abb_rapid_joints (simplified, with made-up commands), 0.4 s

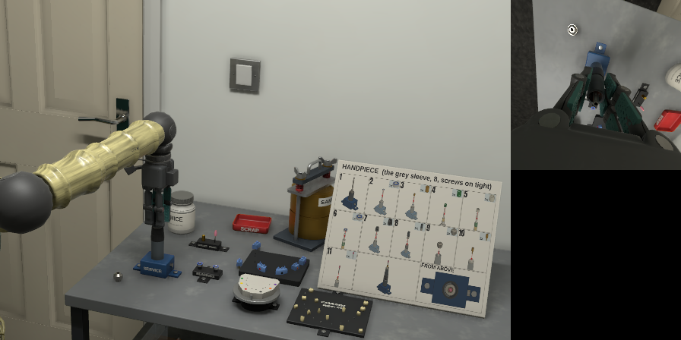R joints 125 53 72 116 -67 -91 -93, 626 -216 158, 0 0 -100, 46 89 0, 24. Torso joints 510. Base. Camera 562 -1902 896, 17 93 -34, 99 -16 5
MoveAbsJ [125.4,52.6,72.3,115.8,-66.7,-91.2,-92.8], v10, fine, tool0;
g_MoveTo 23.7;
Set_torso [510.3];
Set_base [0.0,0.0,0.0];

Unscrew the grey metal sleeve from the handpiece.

MoveAbsJ [127.7,52.0,69.1,115.8,-65.7,-89.5,-65.9], v40, fine, tool0;
g_MoveTo 37.3;
Set_base [-0.1,0.0,0.0];
